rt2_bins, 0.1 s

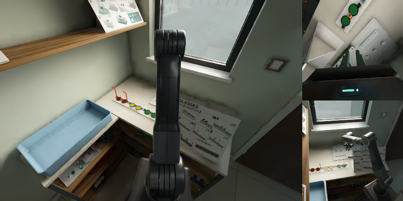R 639 45 203, -1 3 -100, 89 45 0, 19. Base. Head 12 42. Camera -86 18 781, 72 16 -67, 21 -98 0

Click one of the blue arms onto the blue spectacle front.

0 127 107 127 128 128 163 210 128 128 128 128 128
